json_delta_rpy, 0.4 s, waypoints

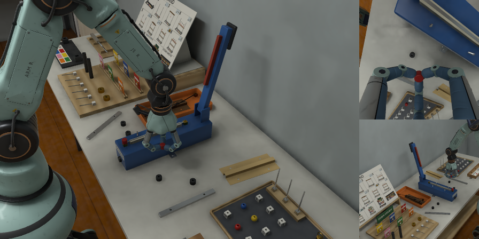R 358 -56 123, 0 -1 -100, 100 0 0, 13, tips 0 -15 131, 12 7 132, -12 7 131. Base. Camera 13 -769 863, 39 68 -62, 87 -49 0

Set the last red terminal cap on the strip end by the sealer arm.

{"arm": {"position": {"x": 117.9, "y": 92.8, "z": -2.1}, "rotation": {"roll": 0.4, "pitch": -0.2, "yaw": 0.0}, "grip": 0.00, "thumb": {"thumb_x": 0.0, "thumb_y": 4.8, "thumb_z": -3.0}, "index": {"index_x": -8.0, "index_y": -4.3, "index_z": -5.3}, "middle": {"middle_x": 7.4, "middle_y": -3.9, "middle_z": -4.9}}}
